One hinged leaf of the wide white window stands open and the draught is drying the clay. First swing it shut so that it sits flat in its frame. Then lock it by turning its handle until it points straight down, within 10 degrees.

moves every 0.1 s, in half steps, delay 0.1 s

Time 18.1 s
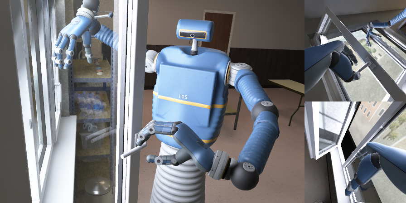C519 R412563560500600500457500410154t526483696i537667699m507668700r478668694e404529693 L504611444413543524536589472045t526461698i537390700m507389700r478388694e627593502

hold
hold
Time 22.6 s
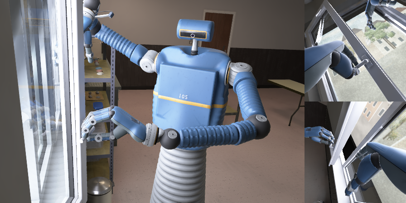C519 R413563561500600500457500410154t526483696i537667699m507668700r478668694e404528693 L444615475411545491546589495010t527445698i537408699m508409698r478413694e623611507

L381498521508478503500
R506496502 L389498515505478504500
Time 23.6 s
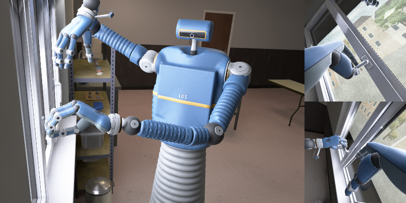C519 R413563560500600500457500410154t526483696i537667698m507668700r478668694e404528693 L409615477417545468544589510010t527445698i536408699m507409699r478414693e584634530

hold
L497498503
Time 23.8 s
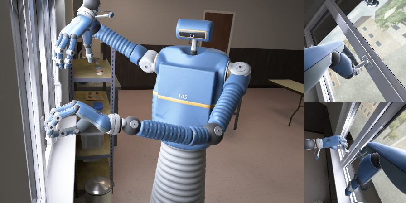C519 R413563560500600500457500410154t526483696i537667699m507668700r478668694e404528693 L409615477416545468544589510010t527445698i536408699m507409699r478414693e583634531

L492498504502500501500
L489500502
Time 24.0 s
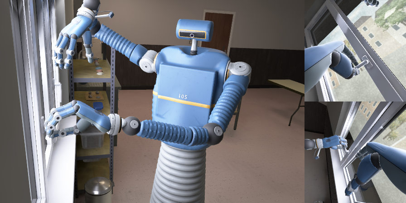C519 R413563560500600500457500410154t526483696i537667699m507668700r478668694e404528693 L409615477416545468544589510010t527445698i536408699m507409699r478414693e583634531

L487500502502500501500
L485500501504500501500
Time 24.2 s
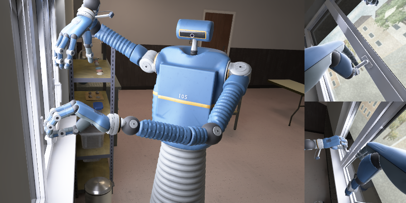C519 R413563560500600500457500410154t526483696i537667699m507668700r478668694e404528693 L408615477417545467544589510010t527445698i536408699m507409699r478414693e582635532

L487498502504498501500
L487500502
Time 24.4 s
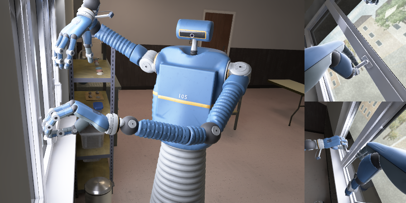C519 R413563560500600500457500410154t526483696i537667699m507668700r478668694e404528693 L407615477417545467544589510010t527445698i536408699m507409699r478414693e581634533

L487500502502498501500
L487500502502498501500
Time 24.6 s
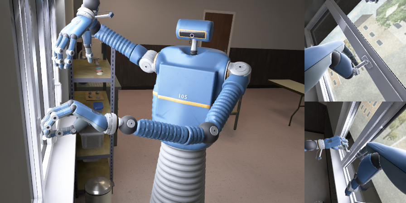C519 R413563560500600500457500410154t526483696i537667698m507668700r478668694e404528693 L406615477417545466544589511010t527445698i536408699m507410698r478414693e579635534

L506496502500500500500
L506498502502502501500
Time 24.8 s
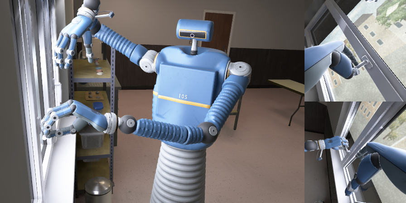C519 R413563561500600500457500410154t526483696i537667699m507668700r478668694e404528692 L406615477418545465544589512010t526445698i536409699m507409698r478414693e578636535

hold
hold
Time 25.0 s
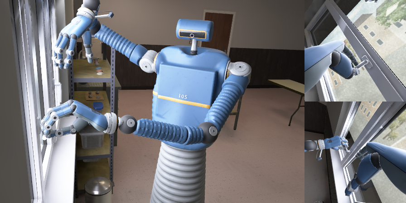C519 R412563560500600500457500410154t526483696i537667698m507668700r478668694e404528693 L406615477418545465544589511010t527445698i536408699m507409699r478414693e578636535

L503498503
R508496503
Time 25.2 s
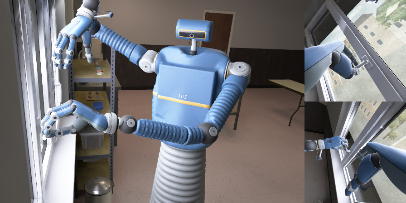C519 R412563560500600500457500410154t526483696i537667699m507668700r478668694e404528693 L406615477418545465544589511010t527445698i536408699m507409699r478414693e578636535

L503500503504502501500
L501502503511502504500t501476492m500505499r500501499
